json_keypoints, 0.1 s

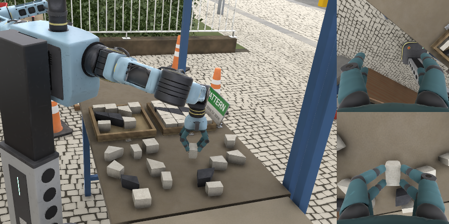R 310 -436 915, 0 0 -100, 61 -79 0, 27, tips 19 -21 130, 19 22 130, -19 22 130, -19 -22 130. L 352 403 1091, 0 0 -100, 0 -100 0, 112, tips 19 66 131, 19 -66 131, -19 -66 131, -19 66 131. Base. Camera -761 -1058 1646, 74 52 -44, 60 -80 7
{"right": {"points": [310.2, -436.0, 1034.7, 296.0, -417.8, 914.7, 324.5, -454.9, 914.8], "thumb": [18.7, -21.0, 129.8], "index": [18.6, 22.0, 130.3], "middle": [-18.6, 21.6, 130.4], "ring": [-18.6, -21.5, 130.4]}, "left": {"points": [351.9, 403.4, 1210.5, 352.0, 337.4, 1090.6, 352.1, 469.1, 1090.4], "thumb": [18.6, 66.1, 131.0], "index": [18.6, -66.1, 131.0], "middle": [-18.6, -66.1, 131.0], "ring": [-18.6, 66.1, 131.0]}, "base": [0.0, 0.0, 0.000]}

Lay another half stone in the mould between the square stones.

{"right": {"points": [327.9, -375.9, 1060.3, 319.7, -362.3, 940.3, 335.9, -390.2, 940.4], "thumb": [18.7, -8.8, 125.4], "index": [18.6, 1.4, 122.7], "middle": [-18.6, 1.0, 122.0], "ring": [-18.6, -0.9, 122.0]}, "left": {"points": [352.0, 403.8, 1210.4, 352.0, 337.7, 1090.5, 352.1, 469.4, 1090.2]}, "base": [0.1, 0.0, 0.000]}
